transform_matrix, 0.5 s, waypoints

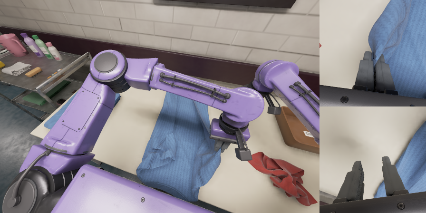R 536 -228 137, 13 0 -99, -63 77 -8, 32. L 323 -143 139, -12 -13 -98, 0 99 -13, 7. Base. Head 17 52. Camera 123 21 556, 59 18 -78, 29 -96 0
right matrix: -0.763 -0.632 0.135 0.536 -0.638 0.770 0.002 -0.228 -0.105 -0.085 -0.991 0.137; gripper: 0.032
left matrix: -0.993 0.004 -0.121 0.323 0.020 0.991 -0.130 -0.143 0.119 -0.132 -0.984 0.139; gripper: 0.007
base: 0.000 0.000 0.000
head: 0.299 0.899

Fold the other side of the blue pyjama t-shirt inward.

left matrix: -0.994 0.004 -0.111 0.322 0.031 0.969 -0.245 -0.108 0.106 -0.247 -0.963 0.145; gripper: 0.005
